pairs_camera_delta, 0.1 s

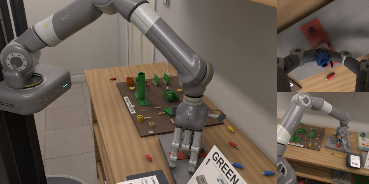R 171 189 977, 1 90 44, -36 41 -84, 14, tips 0 -21 156, 30 105 172, 0 16 159, -30 100 175. Camera 675, 0 -89 -46

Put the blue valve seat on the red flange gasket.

position x=-1 y=+2 z=-3 rotation rx=+1.4 ry=-1.3 rz=+3.2 grip=-14 thumb thumb_x=+0 thumb_y=+4 thumb_z=-1 index index_x=+0 index_y=+1 index_z=+0 middle middle_x=+0 middle_y=-7 middle_z=-3 ring ring_x=+0 ring_y=+0 ring_z=+0
